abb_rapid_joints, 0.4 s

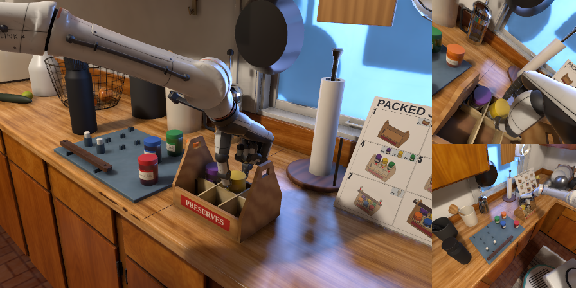R joints 7 34 76 15 45 -56, 802 -14 83, 0 0 -100, 94 35 0, 28, tips 21 33 176, 21 100 178, 9 64 89, -14 61 79, -31 60 72. Torso joints 503. Base. Camera 392 -695 495, 42 82 -38, 89 -45 2
MoveAbsJ [7.5,34.3,76.4,15.2,45.4,-56.3], vmax, fine, tool0;
g_MoveTo 27.7;
Set_thumb [21.2,32.9,176.3];
Set_index [21.4,99.7,178.0];
Set_middle [9.2,64.0,88.7];
Set_ring [-14.0,60.5,79.4];
Set_little [-31.0,59.6,72.0];
Set_torso [503.3];
Set_base [0.0,0.0,0.0];

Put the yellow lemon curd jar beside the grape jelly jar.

MoveAbsJ [7.4,34.1,76.3,14.8,45.7,-56.0], vmax, fine, tool0;
g_MoveTo 36.2;
Set_thumb [21.2,25.6,176.5];
Set_index [21.4,107.0,178.2];
Set_middle [9.2,63.1,91.7];
Set_ring [-14.0,59.5,81.4];
Set_little [-31.0,58.6,74.0];
Set_base [0.0,0.2,0.0];
